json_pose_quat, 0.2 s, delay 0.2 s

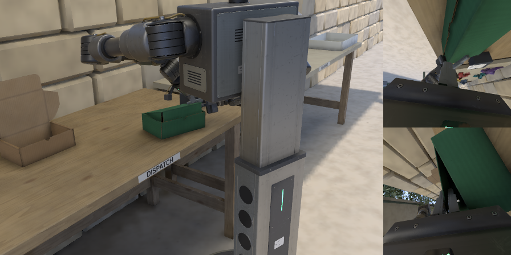R 472 -102 103, 44 89 -13, -28 0 -96, 8. L 403 -67 153, 23 -61 -76, 96 3 27, 0. Base. Camera -861 831 645, 76 -53 -37, -58 -81 -3
{"right": {"position": [0.472, -0.102, 0.103], "rotation": [0.657, -0.704, 0.263, -0.068], "gripper": 0.008}, "left": {"position": [0.403, -0.067, 0.153], "rotation": [0.320, 0.685, 0.641, -0.134], "gripper": 0.000}, "base": [0.000, 0.000, 0.000]}

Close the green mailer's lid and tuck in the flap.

{"right": {"position": [0.472, -0.102, 0.100], "rotation": [0.656, -0.704, 0.265, -0.065], "gripper": 0.000}, "left": {"position": [0.441, -0.034, 0.141], "rotation": [0.247, 0.671, 0.676, -0.177]}}
